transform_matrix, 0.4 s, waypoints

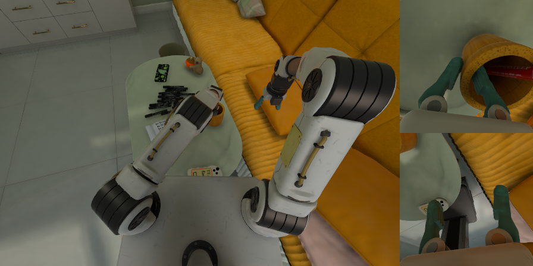R 452 -265 745, 0 0 -100, 0 -100 0, 72. L 554 -36 541, 15 9 -99, 50 -87 -1, 10. Camera 9 0 1313, 49 1 -87, 2 -100 0
right matrix: 1.000 0.000 -0.002 0.452 0.000 -1.000 0.001 -0.265 -0.002 -0.001 -1.000 0.745; gripper: 0.072
left matrix: 0.856 0.495 0.145 0.554 0.487 -0.869 0.091 -0.036 0.171 -0.007 -0.985 0.541; gripper: 0.010

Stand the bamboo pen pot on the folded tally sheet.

right matrix: 1.000 0.000 -0.001 0.452 0.000 -1.000 0.000 -0.265 -0.001 0.000 -1.000 0.745
left matrix: 0.856 0.495 0.145 0.555 0.487 -0.869 0.091 -0.036 0.171 -0.007 -0.985 0.548; gripper: 0.000
